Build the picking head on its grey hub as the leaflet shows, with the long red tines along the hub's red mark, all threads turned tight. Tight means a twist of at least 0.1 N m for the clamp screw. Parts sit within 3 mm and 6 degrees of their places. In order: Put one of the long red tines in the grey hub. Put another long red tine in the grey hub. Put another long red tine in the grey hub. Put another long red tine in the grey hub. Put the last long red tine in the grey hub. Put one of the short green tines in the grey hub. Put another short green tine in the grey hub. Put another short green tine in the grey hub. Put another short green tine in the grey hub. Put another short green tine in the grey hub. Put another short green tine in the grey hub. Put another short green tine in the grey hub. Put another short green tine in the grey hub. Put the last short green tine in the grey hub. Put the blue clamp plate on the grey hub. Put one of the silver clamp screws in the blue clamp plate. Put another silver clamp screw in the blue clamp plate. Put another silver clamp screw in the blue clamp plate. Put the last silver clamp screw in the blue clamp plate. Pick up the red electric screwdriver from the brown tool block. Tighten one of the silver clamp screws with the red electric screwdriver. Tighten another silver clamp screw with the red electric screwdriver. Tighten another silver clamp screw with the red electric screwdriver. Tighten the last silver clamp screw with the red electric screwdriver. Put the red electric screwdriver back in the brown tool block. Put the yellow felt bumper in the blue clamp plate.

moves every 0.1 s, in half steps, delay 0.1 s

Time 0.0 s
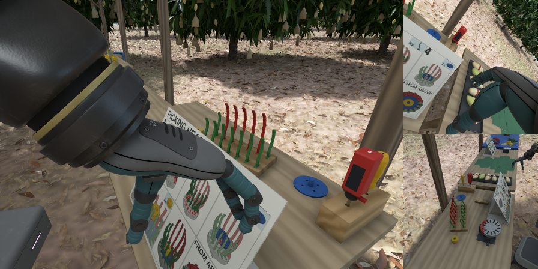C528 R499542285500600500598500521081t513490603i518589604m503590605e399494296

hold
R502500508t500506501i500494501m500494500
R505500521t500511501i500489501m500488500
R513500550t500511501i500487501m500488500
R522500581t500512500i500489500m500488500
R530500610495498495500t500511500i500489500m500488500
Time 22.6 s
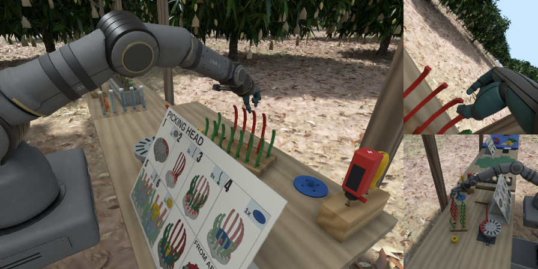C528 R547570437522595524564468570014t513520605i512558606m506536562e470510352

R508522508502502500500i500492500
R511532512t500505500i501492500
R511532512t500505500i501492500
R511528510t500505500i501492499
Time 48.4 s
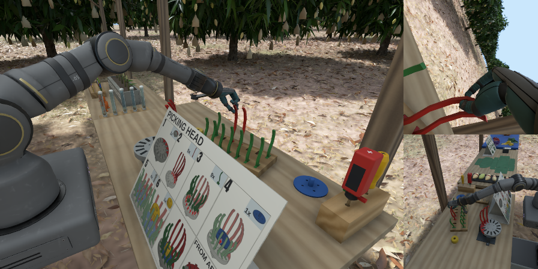C528 R534579455549587496564467569001t513529604i513549605m505537562e449519380

Rt500499500i501495500
R500498498t500503499i500498499
R500486498t501508498i501494498m501500498
R500472500m501500497
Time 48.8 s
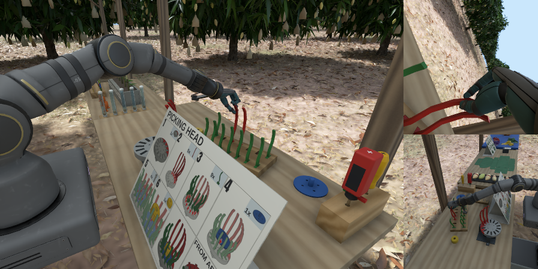C528 R534579455549587496564467569000t512529605i514547606m505537562e449519380

R500452500t501505499i500497499
R494438500i500496498m500500497
R478418503500498502500t501505498
R461402508500496502500t501504499i501496499m500500498
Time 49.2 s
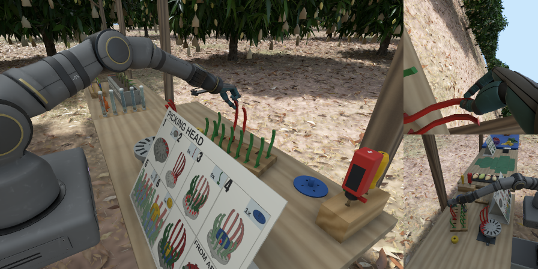C528 R534572455549587496564467569000t513530605i513547605m506537559e448513378

R439388513499492502500
R423386515498490500500
R406396513496488501500
R397416507497488503500
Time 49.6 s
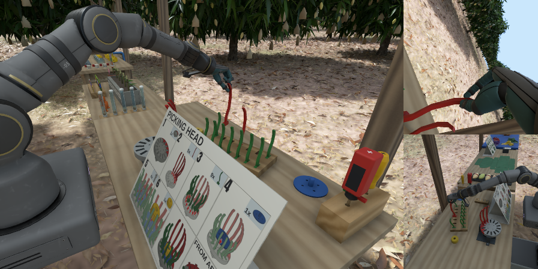C528 R523553458548588498561468572000t513530605i514547606m506537557e442500374

R387452493497488503500
R382484480499490502500
R377514461498492500500t500505498i500495498
R375528445t501507498i501493498m500500499e428440450
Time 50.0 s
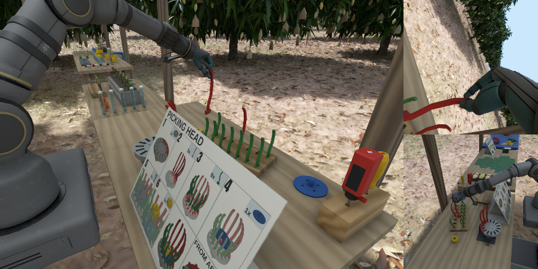C528 R503545457548588500556469577000t513530605i514547606m506537557e431488367

R377532430499498502500t501508498m500500498
R382532423t501509497i501492497
R397528425m500500498
R411530434
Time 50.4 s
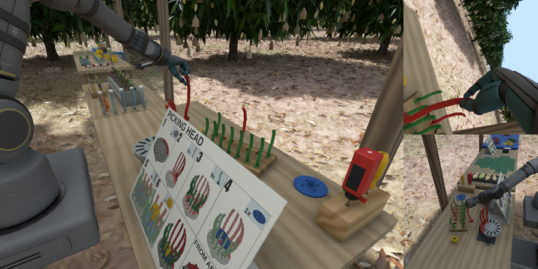C528 R482550446547588501555470578000t513531604i513546606m506537555e421479357

R435530448t501508498m500501498
R453534462
R474534478
R489532488t501506498i501495498
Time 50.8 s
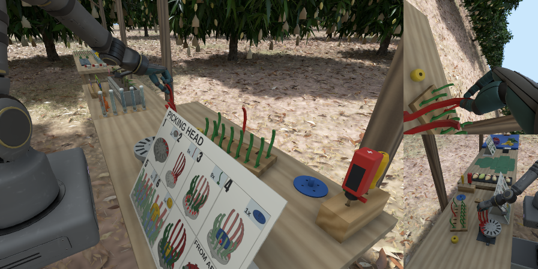C528 R471556437547588501555470578000t513531605i514546605m506538554e418477352

Rt500505499m500499502
R501510498
Rm500499503
Ri501496499
